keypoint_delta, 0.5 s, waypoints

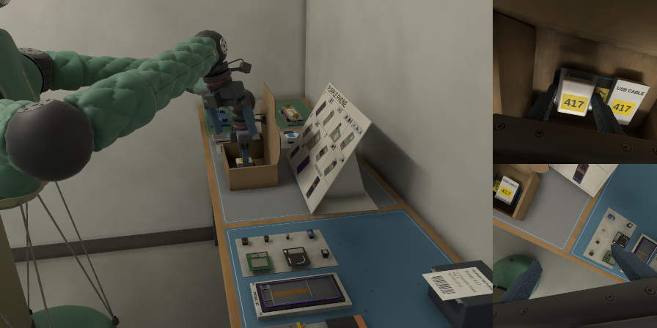R -44 384 1063, 25 97 2, 74 -18 -65, 110. L -31 620 1397, 0 100 0, 14 0 -99, 55. Base. Camera 650, -2 41 91, 100 4 0

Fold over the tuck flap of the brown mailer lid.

R496488523510509473510484482 L500500500 B500500500
